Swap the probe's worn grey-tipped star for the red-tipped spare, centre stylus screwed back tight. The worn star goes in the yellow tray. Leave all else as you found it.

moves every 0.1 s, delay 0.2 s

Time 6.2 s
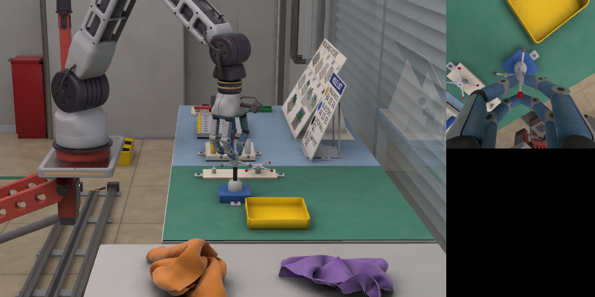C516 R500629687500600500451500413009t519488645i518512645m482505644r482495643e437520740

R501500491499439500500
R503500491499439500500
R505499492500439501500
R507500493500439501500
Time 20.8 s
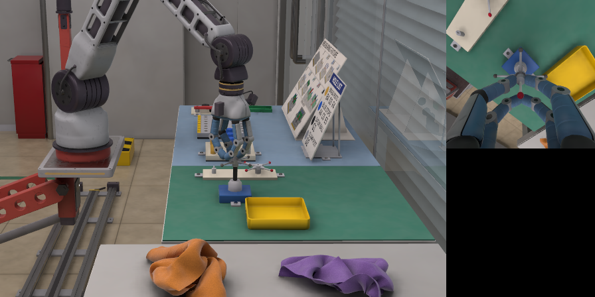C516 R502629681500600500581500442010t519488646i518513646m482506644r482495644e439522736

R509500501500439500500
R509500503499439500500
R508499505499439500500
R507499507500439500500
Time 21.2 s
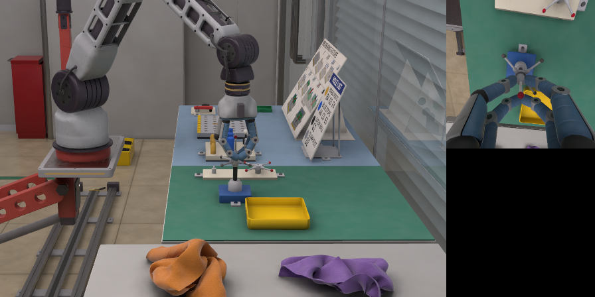C516 R505629680501600500596500527009t519488646i518513646m482506644r482495644e441524735

R505500508500439501500
R503500509500439500500
R501499510500439500500
R499499509500443500500
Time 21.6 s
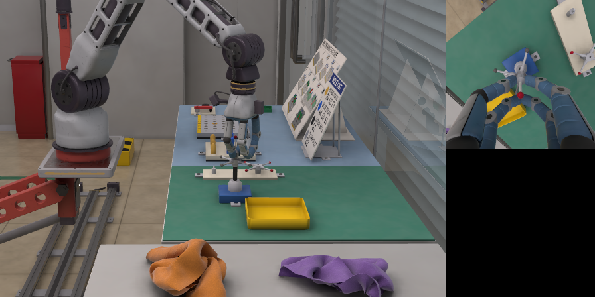C516 R509629683500600500538500592009t519488646i518513646m482506644r482495644e443524736

R499500505500464500500
R499500502500487500500
hold
hold
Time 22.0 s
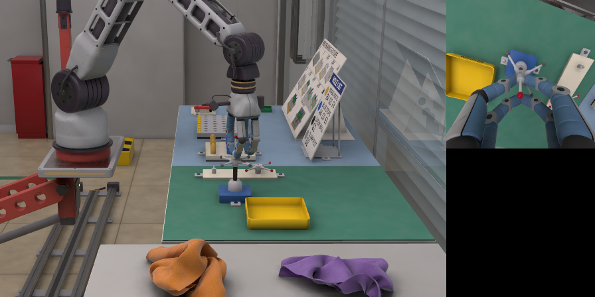C516 R509629686501600500465501594010t519488646i518513646m482506644r482495644e442523738

Rt500510496i500485494m500490496r500510496
R500500499500505500500t500503499i500495499m500497499r500503499
R501500496500525500500t500499500i500501500m500501500r500499500
R501500492500548500500
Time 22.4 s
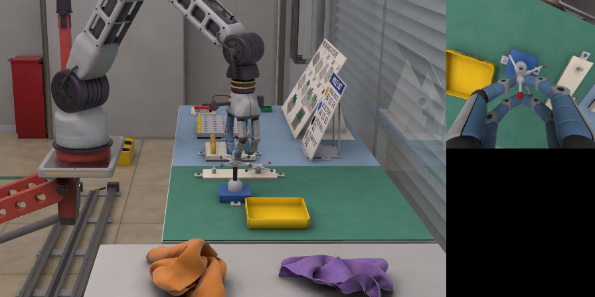C516 R509629686501600500464501593010t519487646i518513646m482506644r482495644e442523738

R500500490500559500500
R498500491500560500500t500499500i500500499m500501500r500499500
R496500492500560500500t500497500i500502500m500503500r500497500
R494500493500561500500t500495500i500505500m500507501r500492501
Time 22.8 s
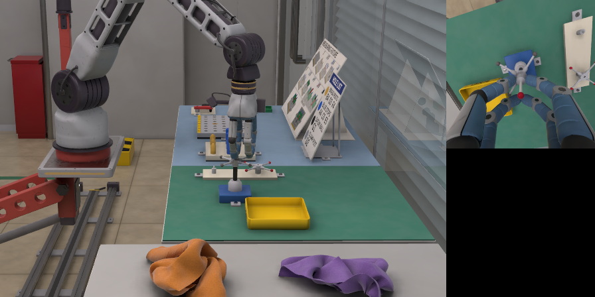C516 R509629683500600499532500595014t519486646i518515647m482508644r482493644e443524736

R492500494500561499500m500508501r500491501
R491500496500561499500t500498500i500502500m500507502r500492502
R490499498500561500500m500505501r500494501
R491500500500561500500m500503501
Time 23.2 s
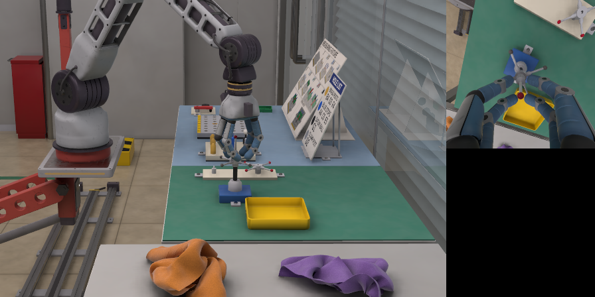C516 R506629680501600499594500535022t519481646i518519646m482515645r482486645e442524735

R491500502500561500500
R491500504500561499500
R492500506500561499500
R494500508501560500500
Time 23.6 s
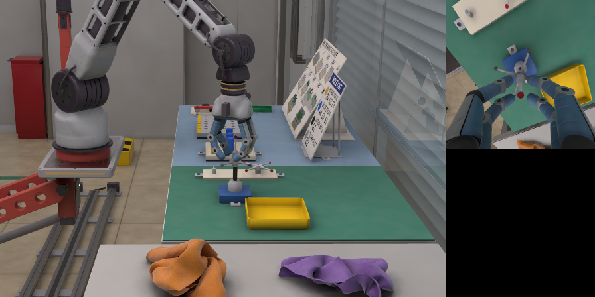C516 R502629681500600499585499448022t519481647i518519646m482518646r482481646e439522736

R497500509501560500500
R498500510500561500500
R500500510500561500500
R503500509500561500500
